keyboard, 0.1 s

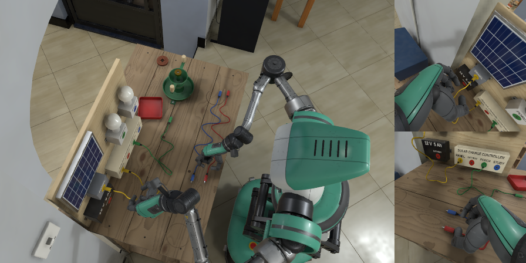R 97 1367 482, -14 84 -52, -97 -1 26, 13, tips 17 27 106, 17 66 107, 6 43 74, -10 40 65, -22 39 60. L -148 1103 309, -40 62 68, 67 -31 67, 13, tips 17 -28 107, 17 -67 108, 6 -43 74, -10 -40 66, -21 -39 59. Base. Camera 1423, 4 90 43, 100 -4 0

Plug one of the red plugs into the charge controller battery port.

R> d2 f6 L> x1
